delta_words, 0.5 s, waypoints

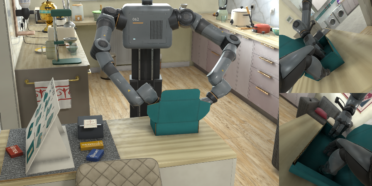R 136 787 1675, -1 100 0, 100 1 10, 44, tips 17 17 124, 26 78 125, 6 78 125, -13 40 67. L 277 770 1714, -20 97 -12, 96 21 17, 16, tips 15 -30 123, 25 -61 124, 6 -63 123, -14 -43 55. Base. Camera 1686, 0 34 94, 100 0 0

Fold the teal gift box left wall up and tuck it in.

R left 4 down 17 tipleft 1 close 1t501501499i500500501m500501501r500500500 L right 2 down 14 tipaway 2 open 28t502513500i501485501m500486501r500503517 B500500500
